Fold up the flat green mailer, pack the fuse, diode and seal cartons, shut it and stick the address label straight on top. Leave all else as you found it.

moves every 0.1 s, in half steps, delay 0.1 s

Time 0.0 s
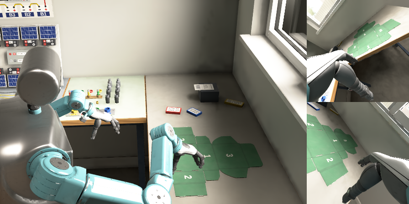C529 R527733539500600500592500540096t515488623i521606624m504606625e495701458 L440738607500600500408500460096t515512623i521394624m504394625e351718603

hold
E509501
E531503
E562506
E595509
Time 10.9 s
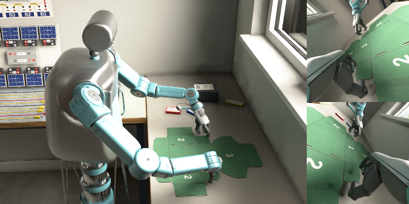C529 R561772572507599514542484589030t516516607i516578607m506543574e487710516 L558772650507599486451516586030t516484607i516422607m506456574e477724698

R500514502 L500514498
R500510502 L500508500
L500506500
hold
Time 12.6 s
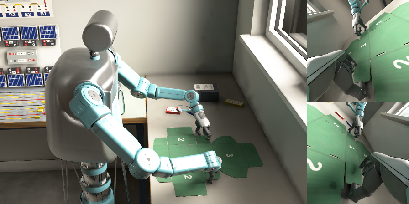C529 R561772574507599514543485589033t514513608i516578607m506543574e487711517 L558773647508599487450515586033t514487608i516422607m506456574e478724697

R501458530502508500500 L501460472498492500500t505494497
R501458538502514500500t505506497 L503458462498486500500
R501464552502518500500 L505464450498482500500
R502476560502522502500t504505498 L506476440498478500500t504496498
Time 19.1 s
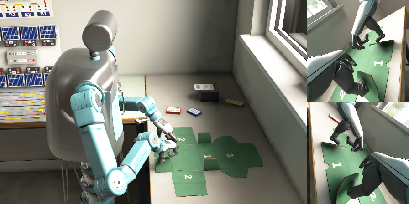C529 R513767595512599510578485561030t518516607i516578607m506543574e457727510 L512767623513599491418515555029t519483606i516422607m506456575e437738692

R500528502t498498500 L500528500t498503500
R500520500 L500520502500500500500t498502500
R500512500 L500512500
hold
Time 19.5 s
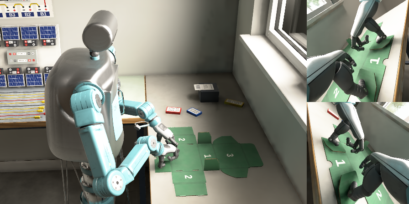C529 R513772596513599509579484560032t515514607i516578607m506543574e455729511 L512772623514599491417516553031t516486607i516422607m506456575e435739691

hold
Rt500500499
R500502498 L502504502t500501499
R502482496500494500500t501500499 L502482506500506500500
R504452492500488500500 L502454510500512500500t500500499
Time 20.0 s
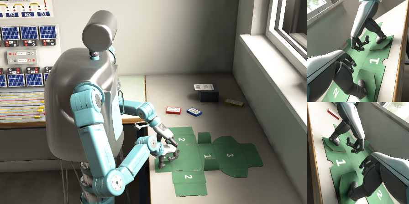C529 R513773596512599509579484560031t515515607i516578607m506543574e455729511 L512772622513599492417516553031t515485607i516422607m506456575e435739690

R504420488500480500500 L504422512500520500500
R505406480500474500500 L505406520500526500500
R519426449500466500500t500499500 L515426552500534500500t501500500
R534456419500458500500t499500500 L528456585500540500500
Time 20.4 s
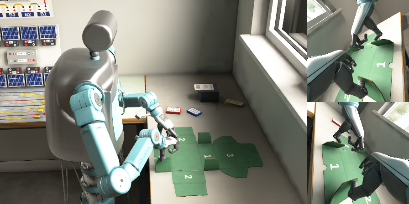C529 R514758593511599511570484570030t516515607i516578607m506543574e462721505 L513758625512599490425515564031t515485607i516422607m506456575e444736698

R541482401500458502500t499500500 L535482603500542500500
R545498397500460502500t500501500 L537498605498542502500e525420595
R549518397502462500500t501500500 L539518603498540502500e518434566
R551536401502462500500 L541534599498538502500e517454540
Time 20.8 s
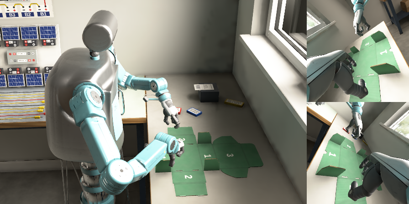C529 R520752577508599512549485586031t515515607i516578607m506543574e465701489 L518752643509599488445515582031t516485607i516422607m506456575e452720720

R550552413500464500500 L540552591500534500500
R544562425500468500500 L538564579500530500500
R534558441500474500500 L530560561500526500500
R525546455500482500500 L521544545500520500500
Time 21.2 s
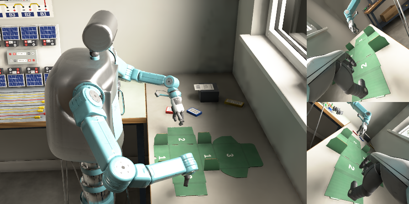C529 R532763555503599515522485596031t516515607i516578607m506543574e468700490 L528763665504599485470515594031t516485607i516422607m506456575e457715724

R513526476500490500500 L511524526
hold
L500502500
hold
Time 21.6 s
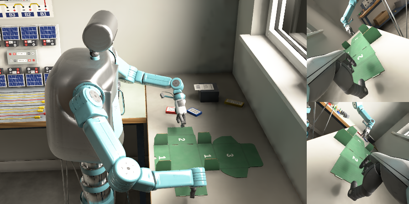C529 R535769549502599516513484598031t516515607i516578607m506543574e471704494 L530769671503599485479516596031t516485607i516422607m506456575e460716722

R500502500 L500502500
R500512502 L502512500500502500500
R500526504 L504524498
R502528506 L504528496
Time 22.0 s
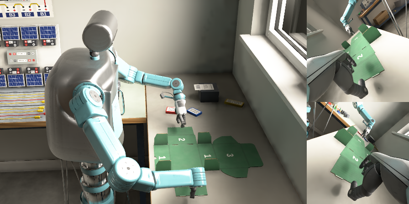C529 R535770549502599516513484598031t516515607i516578607m506543574e471704495 L531770671503599485479515597031t516485607i516422607m506456575e460716722

R500524506 L502524496
R500512506 L500514496
R500504504 L500504496
R500502506 L500504492
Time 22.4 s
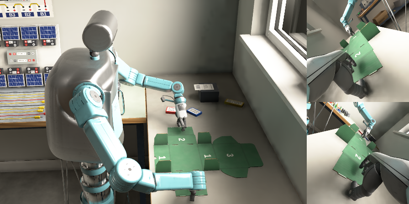C529 R535774550502599516514484598031t516515607i516578607m506543574e472706497 L531774671503599485479516597031t516485607i516422607m506456575e461718720

R500502510t499500500 L500504490
R500502512 L500504488
R500502510 L500502490
R500498510 L500498490t500499500
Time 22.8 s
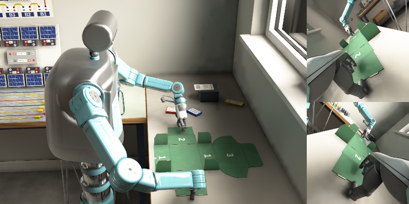C529 R535774551502599515514484598031t516515607i516578607m506543574e472707497 L531774669503599485479515597031t516485607i516422607m506456575e461718719

R500492508 L500492490
R498484508t500503499 L500484490t500497499
R498478510 L500478490
R498470516t501504498 L500472486t500496498
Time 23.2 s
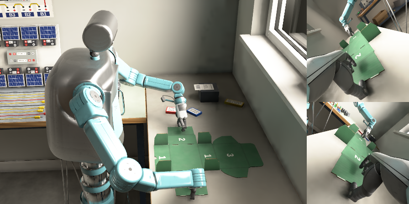C529 R535773552502599515514485598033t515513608i516578607m506543574e472706496 L531773669503599486480515597033t516487608i516422607m506456575e461718720

R499464520 L500466482
R499462528t501505498 L501462474t501495498
R499464534 L501462468
R497468542502500500500t501506497 L501466458t500494497
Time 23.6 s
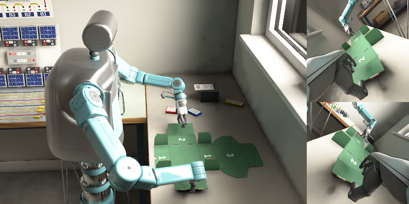C529 R535766554502599515514485598033t515513608i516578607m506543574e472703495 L531766667503599486479515597033t516487608i516422607m506456575e462716721

R497474548 L501474452
R497482554t501505498 L501482446
R497494556e516502512 L501494446
R497502552 L503502448
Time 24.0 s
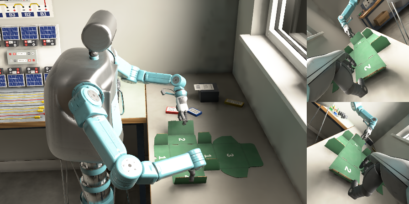C529 R535758561503599515514485598027t516519606i516578607m506543574e474701495 L532758659504599486479515597027t516481606i516422607m506456575e465716720

R497508546t500498500 L503508452t500502500
R499512540t500496501 L503514462t500504501
R499514530t500495502 L501516470
R498512516t500494502 L502514484t500506502
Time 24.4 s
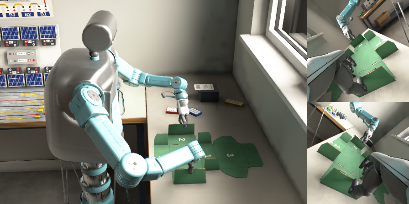C529 R535757571503599515514485598025t516521605i516578607m506543574e478702498 L532757649503599485479515597025t516479605i516422607m506456575e468718716

R500512504t500493502 Lt500508502
Lt499509502
Rt499492501 Lt499509501
Rt499492501 Lt499509501
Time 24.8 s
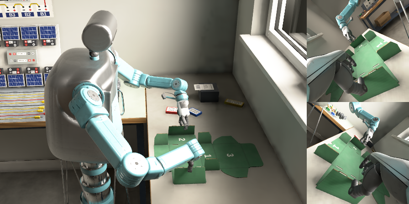C529 R535757574503599515514484598026t516519606i516578607m506543574e478703499 L532757647504599485479515597026t516480606i516422607m506456575e468719715

Rt499491501 Lt499510501
R500514494t499491501 L500514506
R501512474 L499512526t499510500
R501510450t500491500 L497512550
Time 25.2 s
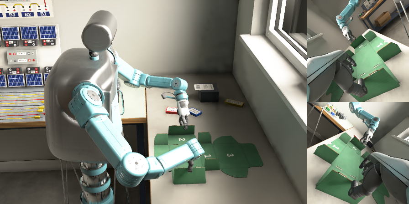C529 R535757574503599515514484598029t516517607i516578607m506543574e478703499 L532756647504599485479515597029t516483607i516422607m506456575e468719715

R502516432 L498518566
R502522432t500499499i500498500 L498524566t501501499i500502500
R503496466t502511499i501492501 L497494530t502489498i501508500
R508456506500498498500t502516498i501489500 L494452488t503484498i502511500
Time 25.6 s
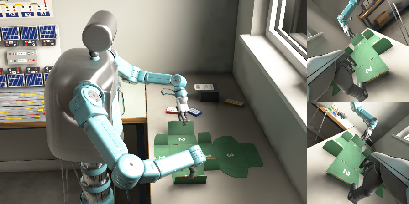C529 R535758562503599515514485598035t515510608i516578607m506543574e474701494 L532758659503599486479515597036t514490608i516422607m506456575e464716720

R535452537494494492500t502513499i501495500 L482444442502504500500t502486499i501505501
R566476558490488486500t501508499i501495500e565492552 L472466409506508500500i500505500
R584496566488484482500t500499499i501495498m500500499 L467486391506508502500t500501499i500503499m500500499
R586504566485484480500t499494500i500499500m500500499 L463492387506508502500t499506500i500502500m500500499
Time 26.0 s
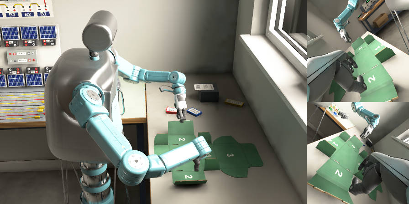C529 R543751568507599511508488599016t517526607i517569608m506543574e482699499 L528749649503599487482513598016t517474607i517431608m506456575e468715719

R582508566485484480500t500499500i500499500m500501500 L459494385506508502500t500501500i500501500m500501500
R580508562487484480500t501502500m500500501 L459496387506508500500t500498500m500500501
R561518546490488484500t501504500 L459500387506510500500t501496500
R539528529492494490500t500504499i500495499m500500499 L459504389506510502500t500496498i501505498m500500499
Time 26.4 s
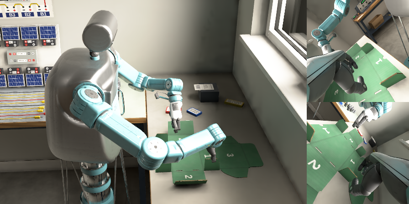C529 R561752581520598503495498600016t517524606i517567607m506544574e496698519 L520748624501600492488508599016t517476607i517433608m506457574e476721705

R518524512496498494500t501511496i502489495m500500497 L457508387506510502500t501489496i502512495m500500497
Rt500501500i500499500m500500499 L457512389504510500500t500499500i500501500m500500499
R500502500i499504501m500500501 L457514391504510500500i499496502m500500501
L459514395504510500500
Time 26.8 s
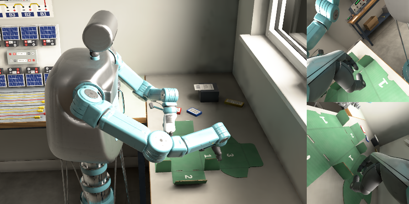C529 R567756585524597501492502600005t518532604i519560605m506543572e499699526 L510750600500600497495503600005t517468604i519441605m506457572e482725686

L468522421504508500500
L481530451502506500500
L491524476
hold
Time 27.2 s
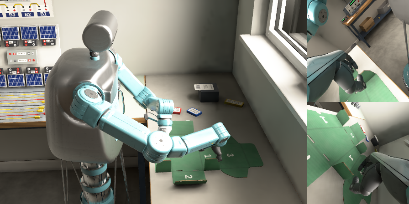C529 R567756585524597501492501600012t517528606i517566607m506544574e499699526 L504753584500600500501500600012t517473606i517434608m506457574e484726671

hold
hold
R502518500 L500518502
R502534500 L502534502
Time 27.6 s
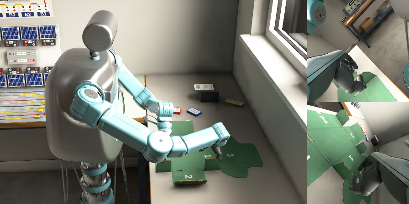C529 R566756585524597501492501600013t517527606i517566607m506544574e499699526 L503756582500600500502500600012t517473606i517434608m506457574e483727671

R500540502 L502540500
R500536502 L502536500
R500530502 L500530502
R500522502t500503500i500498500 L498522504t500498500i500503500
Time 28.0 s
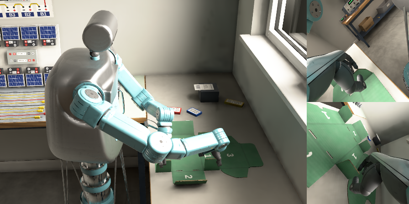C529 R567763585524597501492501600013t517527606i517566607m506544574e499702530 L504763582500600500502500600012t517473606i517434608m506457574e481728671

R500512502t500505500i500496500 L498520506502500500500t501495500i501505500
hold
Ri500495500 Lt500496500i500505500
R502500500i500495500 Li501505500
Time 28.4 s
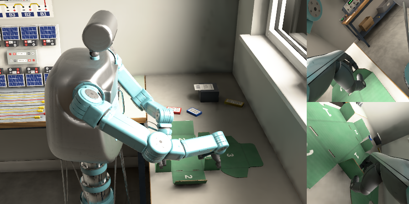C529 R567766586524597501492501600008t518531606i518564607m506544574e499703531 L504764582501600499502501600007t518469606i518438608m506457569e481729672

Rt500501500 Li501505500
Rt500502500i500495500 Lt500498500i501505500
Rt500503500i500495500 Lt500497500i500505500
Rt500503500 Lt500496500i500505500
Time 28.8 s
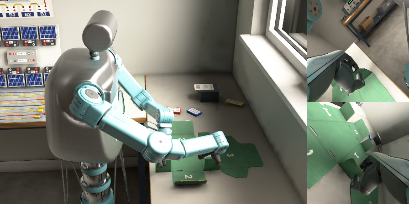C529 R567766586524597501492501600003t517533606i518559608m506544574e499703531 L504764582501600499502501600001t517467606i519443608m506457569e481729672

Rt500503500i501495500 Li500505500
Rt500503500i501495500 Lt500500499i500502499
Rt500500499i500498499 Lt501494495i501506495m500499504
Rt501506495i501494495m500500498 Lt502486491i503512490m500499501
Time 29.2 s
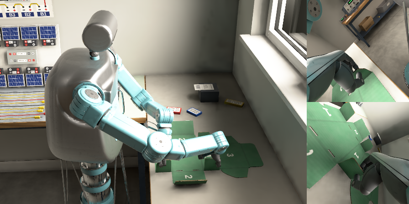C529 R567766586524597501492501600000t517536607i519553608m506544574e499703531 L504764582501600499502501600000t517465607i519448608m506457569e481729672

Rt502513492i502489491m500500497 Lt503481488i504515488m500499499
Rt502516490i503487490m500500497 Lm500499498
Rt502515491m500500497 Lt503480489i504516489m500500497
Rt501513493i502488493m500500497 Lm500500497
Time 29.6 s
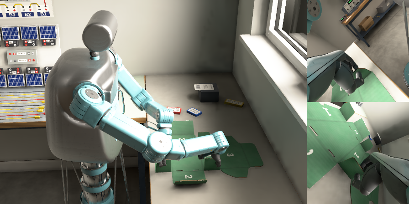C529 R567766586524597501492501600000t518537605i520552606m506544572e499703531 L504764582501600499502501600000t518464605i519449606m506455567e481729672

Rm500500497 L502508504
Rm500500497 L508504504m500499498
Rm500500497 L516498504
Rt502515491i503488491m500500497 L526492503
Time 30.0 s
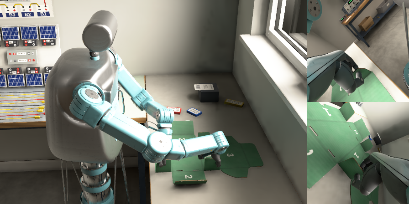C529 R567766586524597501492501600000t518537606i520551607m506544569e499703531 L504764582500600500502500600000t518463606i519449607m507455564e481729672

Rt502517490i503486490m500500497 L532488503t502481488i504517487
Rt503518488i504484488m500500497 L538486503502498496500
Rt503519487i504483487m500500497 L546488503502498484500
Rt503521487i504482487 L550492505501500468500
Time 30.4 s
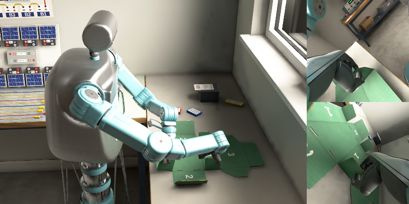C529 R567766586525597501492501600000t518537606i519551607m506544566e499703531 L508762583500600500502500600000t519463606i519449607m507455563e484726671

Rm500501498 L548500505501500460500
L546506505503500460500
L546512505503500460500
Ri504481485 L546518505503498458500
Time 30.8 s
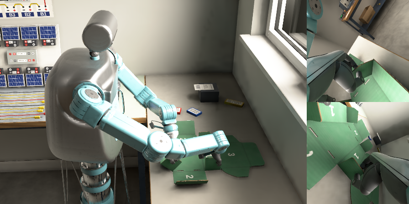C529 R567765586525597501492501600000t517538606i519552608m506545563e499703531 L519760583526597501502499600000t520462606i519449607m507455563e485725672

L540522503501498460500
L534522503501500464500
L526520503501500474500
L518520504502500486500
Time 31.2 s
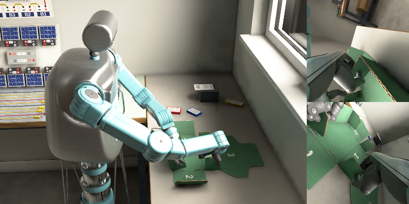C529 R567766586525597501492501600000t517538607i519552608m506545562e499703531 L528763583551586501501498600000t521463606i519449607m506454562e483727674

L500506504500500506500
L482494504501500522500
L468484499499500534500
R498502500500498500500 L458480497499500542500t499485491i503514490
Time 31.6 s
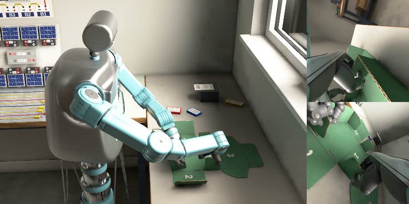C529 R567766586524597501492501600000t518538607i519552608m506545562e499703531 L528763584548587502501497600000t521463606i519449607m506454562e483727674

R500502500 L458488499499498544500t500495497i501505497
Rt503519487i504483486 L462494499499498538500t502501500i500500499
Ri504482486 L474492501499500526500t502502500i500499500
Rt503520486i504481485 L488486500498500516500t501502500i500498500
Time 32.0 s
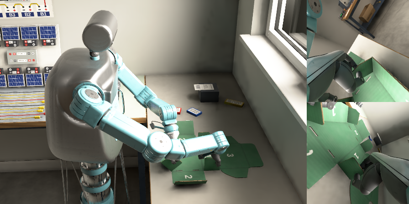C529 R567766586524597501491501600000t518538607i519552608m506545562e499703531 L518760583521598501501499600000t520463606i519449607m507455563e485725672

L510464500500500508500t501503500i500497500
L530448509500500504500t500505500i499493500m500500501
Rt503519487i504483486 L547462545500498508500t498510501i498487500m500501505
Rt502515490i503485489 L554492585500494514500t496515500i498483500m500502507
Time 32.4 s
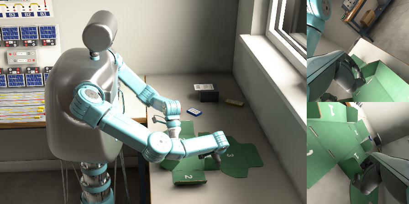C529 R567766586524597501491501600000t518538607i519552608m506545562e499703531 L518755583514599501501499600000t521466606i519446607m507455563e489722671

Rt503517488i504484487 L555516607498494518500t495515503i497481500m500502507
Rt503519487i504482486 L551534607498494516500t496512502m500500506e486500560
L540560587500496510500t498505500i499492500m500500505e479508543
L530580561500498504500
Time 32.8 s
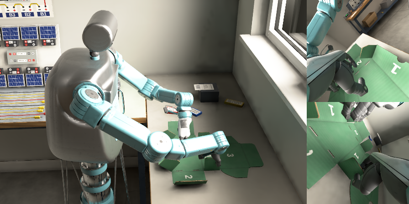C529 R567766586524597501491501600000t518538606i519552608m506545562e499703531 L530755604502600500497500600027t517483609i516424608m507457571e489720684

Rt503517488i504484487 L519582534
Rt503519487i504482486 L506572512
Rt503520486i504481485 L500556500
L500540498
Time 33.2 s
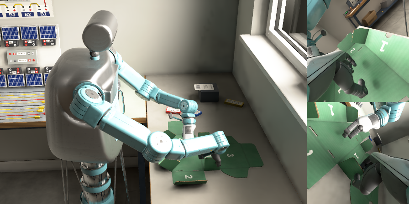C529 R567766586524597501491501600000t518538606i519552608m506545562e499703531 L534772613500600500496500600030t516484607i516422608m507457574e485723686

L502520500
Rt502517489i503484488
Rt502516489 Lt499501500
Rt503518488i504483487 L498518502500500502500
